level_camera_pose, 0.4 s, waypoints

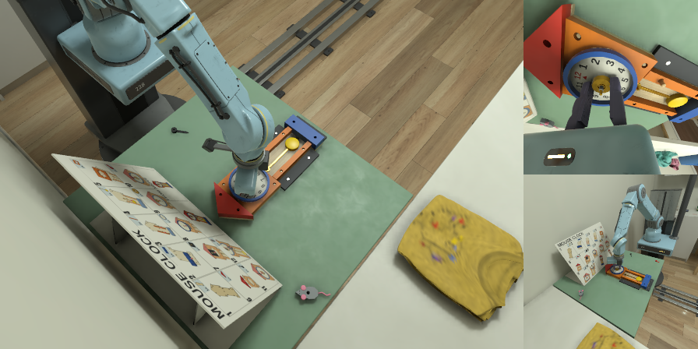R -17 806 414, 0 100 -1, 11 1 99, 25. Base. Camera 1610, 1 89 46, 100 -1 0
R496702354500600499511501599025 B500500500

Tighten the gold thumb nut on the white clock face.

R498701352500600499585500553000
